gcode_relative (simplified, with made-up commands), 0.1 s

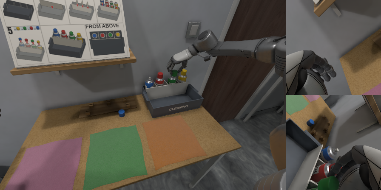R 734 -396 208, 33 -6 -94, 19 98 1, 29, tips 15 29 134, 25 74 135, 6 74 136, -11 68 131. L 489 397 249, -3 14 -99, -99 -15 1, 69, tips 12 -8 134, 25 -93 135, 6 -93 135, -11 -94 131. Base. Head -15 38. Camera 138 -22 546, 76 -20 -62, -26 -97 0

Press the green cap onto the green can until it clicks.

T1 G91 G1 X8.6 Y-3.4 Z-0.1 A0.0 B0.0 C0.0 S14.0
T2 G91 G1 X0.0 Y0.0 Z0.0 A0.0 B0.0 C0.0 S69.2
